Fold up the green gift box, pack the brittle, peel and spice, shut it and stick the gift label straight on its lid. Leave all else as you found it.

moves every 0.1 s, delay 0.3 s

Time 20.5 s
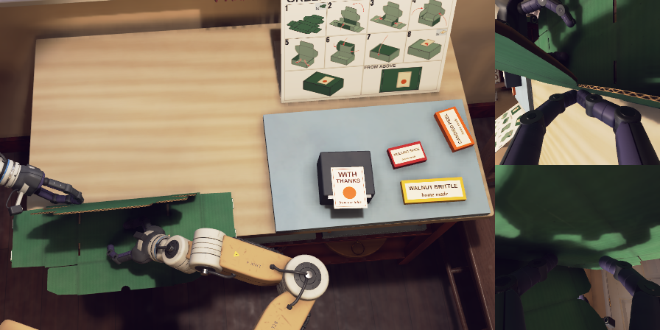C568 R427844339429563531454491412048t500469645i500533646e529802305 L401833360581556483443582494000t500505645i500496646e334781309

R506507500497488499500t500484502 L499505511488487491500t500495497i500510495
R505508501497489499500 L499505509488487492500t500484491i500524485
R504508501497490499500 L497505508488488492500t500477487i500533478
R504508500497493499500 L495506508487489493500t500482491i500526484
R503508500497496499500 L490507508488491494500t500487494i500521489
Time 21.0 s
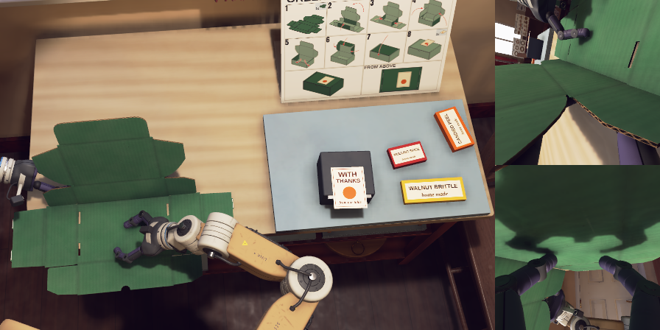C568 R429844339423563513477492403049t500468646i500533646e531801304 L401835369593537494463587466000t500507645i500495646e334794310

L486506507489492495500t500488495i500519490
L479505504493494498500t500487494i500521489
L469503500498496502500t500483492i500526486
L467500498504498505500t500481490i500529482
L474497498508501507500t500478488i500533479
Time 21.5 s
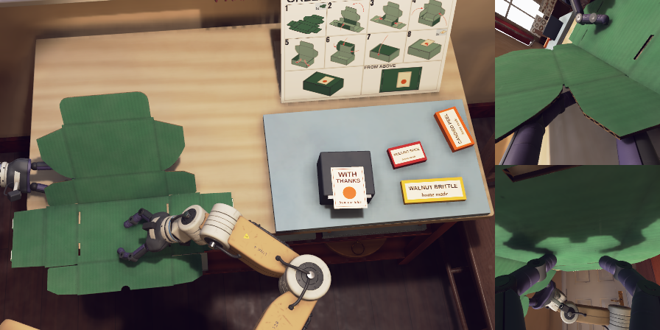C568 R430844339422563505487491401050t500467646i500533646e530800304 L395838373597526504481580442000t500506645i500495646e334802309

L481497498510503508500t500476486i500536475
Rt500486502 L484495499512504509500t500474484i500539471
L486495500513504509500t500480488i500532478
L487495500513504510500t500487492i500524486
R501508500 L491496499510503508500t500493496i500514493
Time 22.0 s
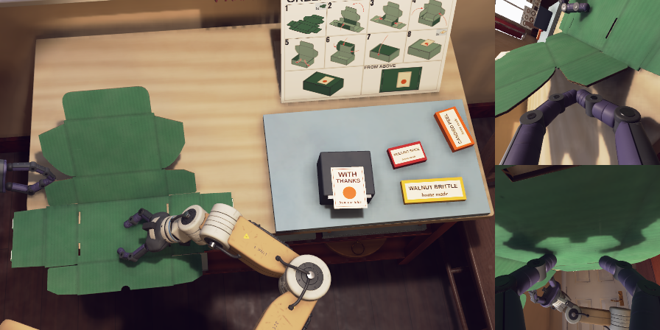C568 R430844339422563505487492401050t500467646i500533646e530800304 L381839373593536507472583452000t500505645i500495647e325798306

L495497499t500500499i500504498
Lt500501499i500502498
hold
Rt500487501
hold
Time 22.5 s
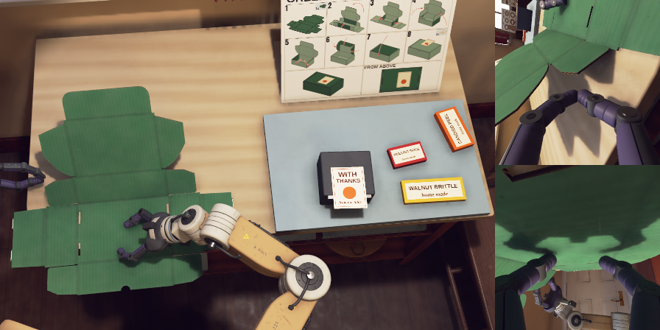C568 R430844339422563505487492401050t500467646i500533646e530800304 L375838374589545510460586468000t500508645i500495647e320792305

hold
Rt500487502 L501499500i500503499
L501499500501500500500
Lt500502501i500498501
hold
Lt500501501
L501499498t500508500i500489500
L505498495504502503500t500518500i500479500
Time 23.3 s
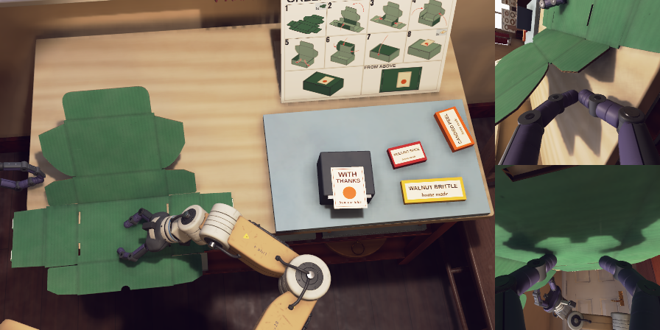C568 R430844339422563505487491401049t500467645i500533646e530800305 L376838374589545510460586468000t500509645i500494646e321792305

L510498493509504507500t500516500i500482500
L511499492510505508500
Rt500488502 L512499491510505507500
L512498492511505507500
L512499492511505508500t500499500
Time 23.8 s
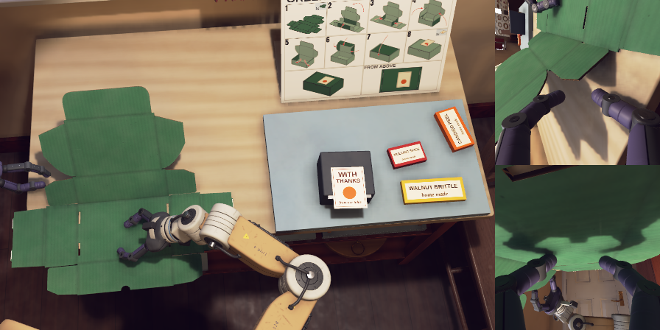C568 R430844339422563505487491401049t500467646i500533646e530800304 L379838372586550510453585477034t500526646i500476647e318790304

L512499491510504508500
L511497490509504507500i500501500
L509490487506503504500
L506484484
L507481481500500501500
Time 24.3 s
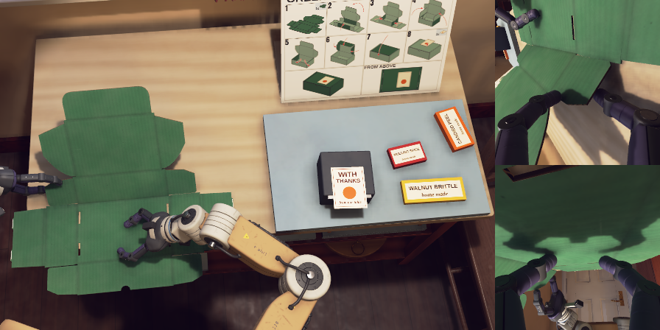C568 R430844339422563505487491401049t500468646i500533646e530800305 L385838368579560514440580498036t500527646i500473647e315786302

L509483480498500502500
L512486480496500503500t500498500
L516489481495500504500
L521493482494500505500
L523497484494500506500
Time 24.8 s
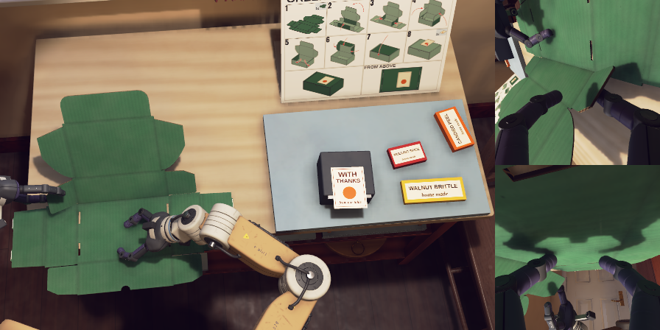C568 R430844339422563505487491401049t500468646i500533646e530800305 L389830359576563514436577500036t500527646i500474647e309781298

L524501489496500505500
L526504494498500505500t500499500
L526507499500500505500
L526508502502500505500
Rt500488502 L523510507502500505500e527495510
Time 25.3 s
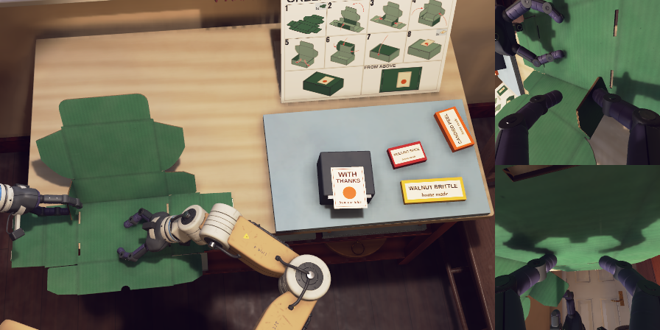C568 R430844339422563505487492401049t500468646i500533646e530800305 L401829352570571509429571493035t500526646i500474647e315776301

L521511512502500504500
L517511516503500504500
L512508516503500504500
L500498500502499503500
L488487483
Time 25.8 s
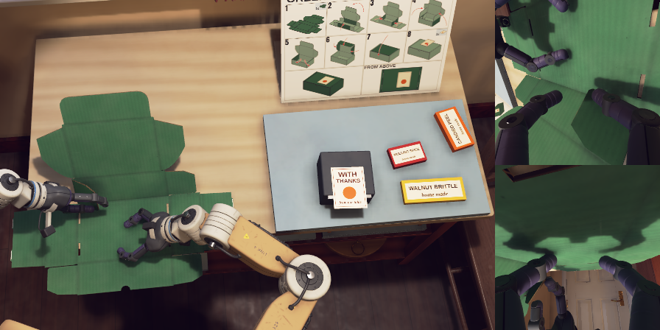C568 R430844339422563505487492401049t500468646i500533646e530800305 L414835356563577510423564495034t500525646i500474647e330775306

L481480477t500501500
L480478480
L478477484
R501507499 L478478487501503500500
R501505499 L486486488509515501500
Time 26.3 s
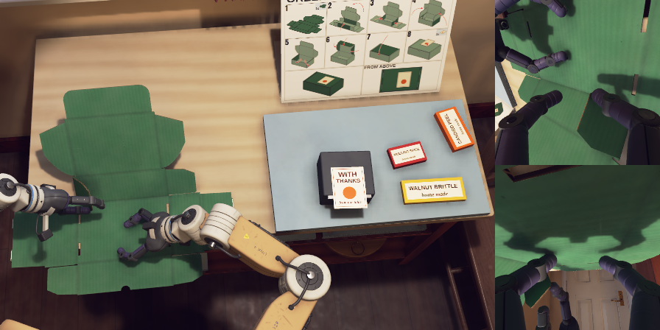C568 R430844339422563505487492401049t500468646i500533646e530800305 L410831352560579513421561496035t500526646i500474647e328772305

R501502500 L496495487517527501500
R501500500 L499499486521533501500
R501498500t500490501 L499499486522534502500e496493495
R500495499499500499500t500493500 L500499486522534502500e499491496
R500493498t500497500 L500499486522533501500e499494497
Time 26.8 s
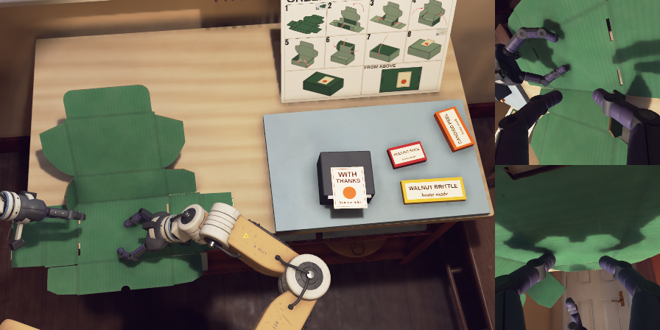C568 R430843339423563504487491401052t500465647i500533646e530800305 L403824345562578510424558529035t500526646i500474647e319768300

R500492499t500505499 L500499486523534501500e500493497
R500494500500499499500t500508499 L499500486522533501500
R500496504501497497500t500508499 L500500486523534502500
R499498507502495495500 L500499487523534502500
R500498509502494494500 L500499487522534502500
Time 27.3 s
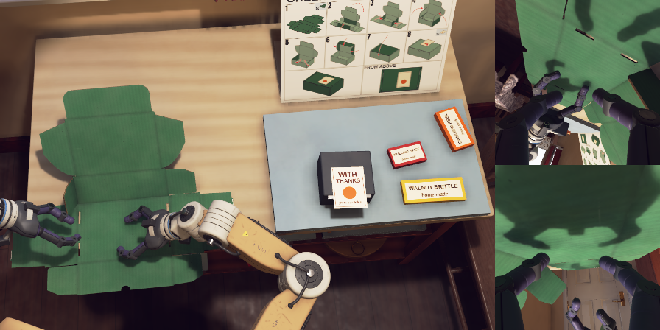C568 R430841339423564504487490401057t500460647i500533646e530798305 L403824338564577502462529588035t500526646i500474647e317764297

R500499509503494494500 L500500486522533501500
R500499509503494494500 L502502482523531502500
R500499508502494494500 L503504479522524504500
R500499508502494493500 L508510474518507506500e504487494
R500499509503494493500 L512515470512488506500e509486496
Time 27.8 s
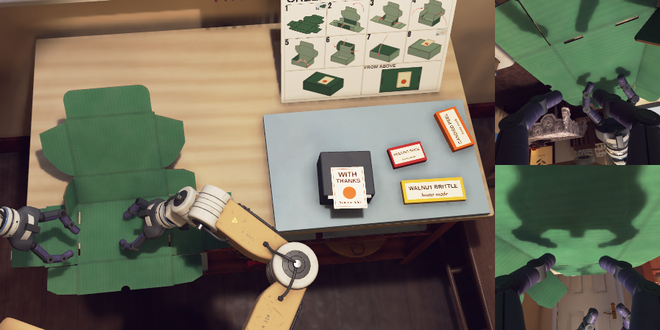C568 R430841344429571499496495400051t500466646i500533646e523793309 L403824330560580496523487596035t500526646i500474647e318759295

R500499509503494494500 L513517468509479505500e521484500
R500499508503495494500 L513517468508477504500
R500501506502497495500 L514517469508477505500
R500504503501498497500 L513515471507478504500
R501503500501499499500 L508509482505486502500
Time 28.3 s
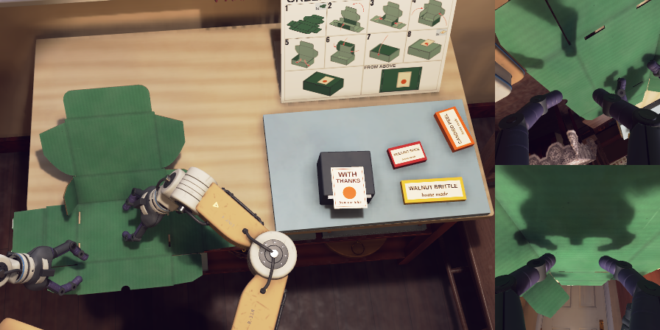C568 R430841349438579494508499400051t500466646i500533646e513785313 L409832316549585522520465592035t500526646i500474647e323751292

hold
hold
L499499499
hold
hold
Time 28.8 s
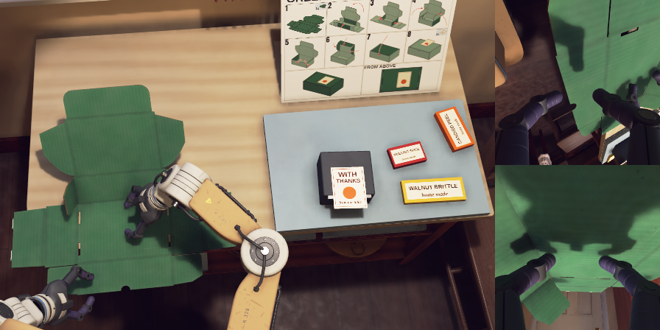C568 R431842350441581494511500401051t500466646i500533646e509783314 L413838307537584540499457590035t500526646i500474647e350741291

hold
L499499499
hold
L499499499
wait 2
R500499500t500512500i500489500 L500508499
R500499502 L500517500
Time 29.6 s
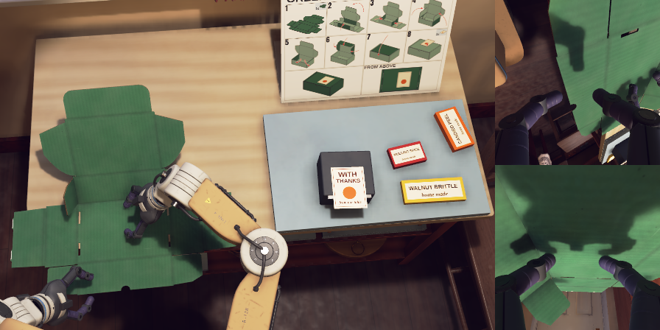C568 R431842350441581494510500401051t500466646i500533646e509783314 L413838307537584540499458591035t500526646i500474647e350741291

R500499503t500512500i500488500 L500521500
R500499502t500503499i500495499 L500519500e510515511
R499499502t500512496i500483494 L500511503
R499500502t500503499i500496499 L499503507
R499500503t500511497i500485495 L498499509
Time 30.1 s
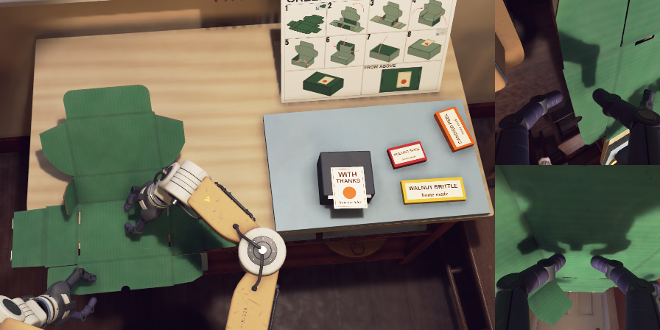C568 R431843352441581494510500401027t500479646i500522646e508783314 L413845308537584540499458591035t500526646i500474647e353745295

R499500503t500496502i500505503 L498499509
R500500501t500504499i500493499 L499499505
Rt500494503i500508504
hold
hold
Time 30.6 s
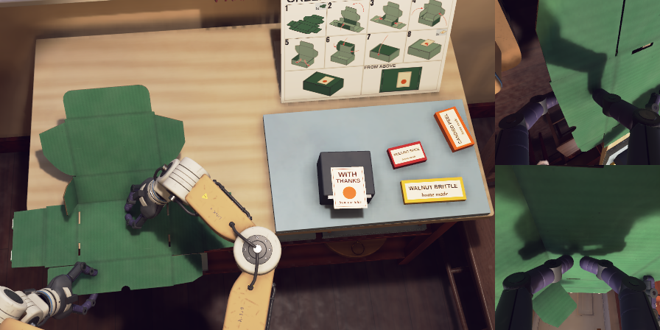C568 R431843354441581494510500401010t500486644i500512644e506783315 L412847312537584540499458591035t500526646i500474647e351749298

hold
hold
R499498498
hold
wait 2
R500502498 L500499500
